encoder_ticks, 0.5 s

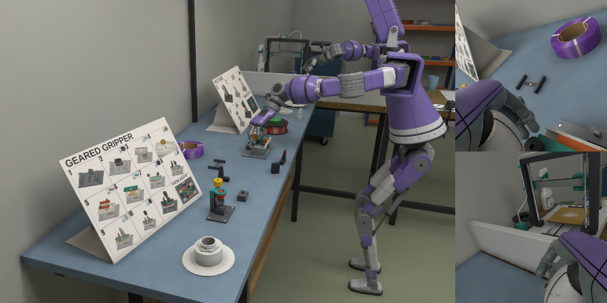R joints 100 87 -76 131 -142 76 -45, 497 -371 226, 66 24 -71, 34 -94 0, 30, tips 16 16 107, 16 78 108, 6 44 74, -10 40 66. L joints 113 61 -106 83 55 -69 86, 574 451 78, 1 0 -100, -61 -79 0, 34, tips 15 -22 124, 23 -71 125, 6 -71 125, -10 -40 66. Torso joints 472. Base. Camera 239 1912 657, 28 -88 -39, -95 -31 0
3190,3038,1180,3540,437,2912,1541,30,16,16,107,16,78,108,6,44,74,-10,40,66,3338,2742,840,2992,2669,1259,3026,34,15,-22,124,23,-71,125,6,-71,125,-10,-40,66,472,0,0,2048

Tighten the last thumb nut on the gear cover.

3190,3039,1180,3540,437,2911,1542,30,16,16,107,16,78,107,6,44,74,-10,40,65,3335,2736,842,2988,2666,1242,3045,28,15,-26,124,23,-68,125,6,-68,125,-10,-41,66,472,0,0,2048
